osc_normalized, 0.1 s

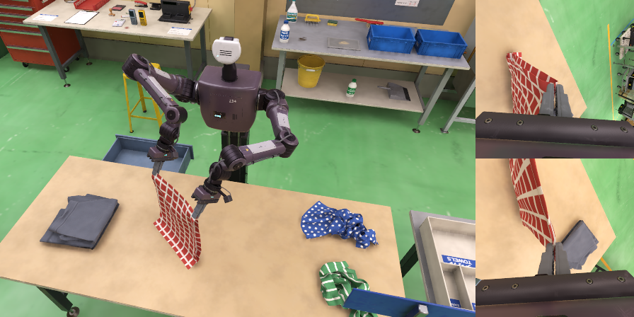R 515 -234 1156, 38 -30 -87, 69 -54 49, 2. L 694 2 1156, 49 -38 -79, 62 -48 62, 3. Base. Camera 1369 292 2217, -68 -13 -72, -20 98 1

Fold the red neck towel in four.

[-0.044, 0.035, -0.049, 0.007, 0.007, 0.006, 1.00, -0.043, 0.036, -0.052, 0.007, 0.012, 0.001, 0.92, 0.000, 0.000, 0.000]
